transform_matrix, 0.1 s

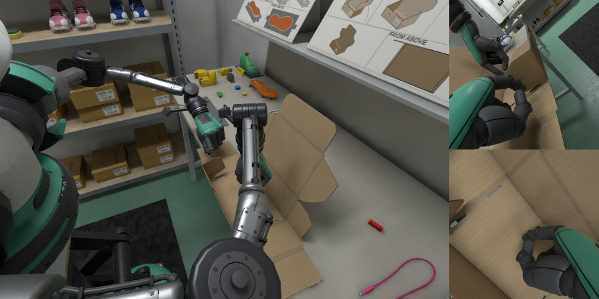R 472 -1 891, -57 -17 -80, 80 11 -60, 0, tips 33 78 95, 29 110 122, 5 41 64, -10 37 59, -22 38 54. L 474 202 859, 9 -35 -93, -5 93 -35, 0, tips 33 -78 94, 29 -110 121, 5 -41 64, -10 -38 59, -22 -38 54. Base. Camera 305 -367 1371, 27 72 -64, 92 -38 -4
right matrix: -0.190 0.796 -0.574 0.472 0.979 0.109 -0.174 -0.001 -0.076 -0.595 -0.800 0.891; gripper: 0.000; thumb: 0.033 0.078 0.095; index: 0.029 0.110 0.122; middle: 0.005 0.041 0.064; ring: -0.010 0.037 0.059; little: -0.022 0.038 0.054
left matrix: -0.994 -0.048 0.095 0.474 -0.078 0.935 -0.347 0.202 -0.072 -0.352 -0.933 0.859; gripper: 0.000; thumb: 0.033 -0.078 0.094; index: 0.029 -0.110 0.121; middle: 0.005 -0.041 0.064; ring: -0.010 -0.038 0.059; little: -0.022 -0.038 0.054
base: 0.000 0.000 0.000

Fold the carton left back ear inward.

right matrix: -0.197 0.780 -0.594 0.471 0.977 0.107 -0.183 0.000 -0.079 -0.616 -0.784 0.884; thumb: 0.033 0.078 0.094; index: 0.033 0.122 0.116; middle: 0.005 0.040 0.065
left matrix: -0.995 -0.065 0.072 0.482 -0.085 0.941 -0.328 0.214 -0.046 -0.332 -0.942 0.860; middle: 0.005 -0.040 0.064; little: -0.021 -0.038 0.054
